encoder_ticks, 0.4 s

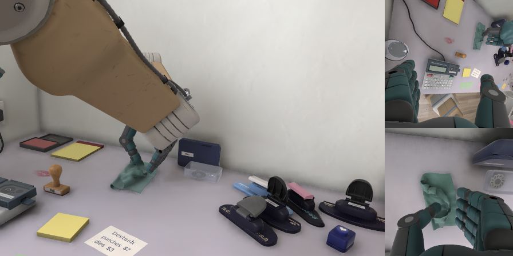R joints 32 47 66 -139 102 -57, 546 -558 59, -1 -3 -100, -66 -75 3, 37, tips 0 -33 180, 43 30 184, 14 30 184, -14 30 184, -43 30 184. L joints 74 -6 55 38 -115 106, 598 -119 271, -15 -40 -90, -40 -81 42, 156, tips 0 97 180, 43 -93 183, 14 -93 183, -14 -93 183, -43 -93 183. Torso joints 472. Camera -293 -282 426, 86 -43 -29, -43 -90 7
2415,2584,2803,469,3213,1399,37,0,-33,180,43,30,184,14,30,184,-14,30,184,-43,30,184,2887,1984,2678,2485,740,3249,156,0,97,180,43,-93,183,14,-93,183,-14,-93,183,-43,-93,183,472

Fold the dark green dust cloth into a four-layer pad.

2448,2552,2784,432,3249,1644,11,0,-19,178,43,19,183,14,19,183,-14,19,183,-43,19,183,2887,1984,2678,2485,740,3249,156,0,97,180,43,-93,183,14,-93,183,-14,-93,183,-43,-93,183,472
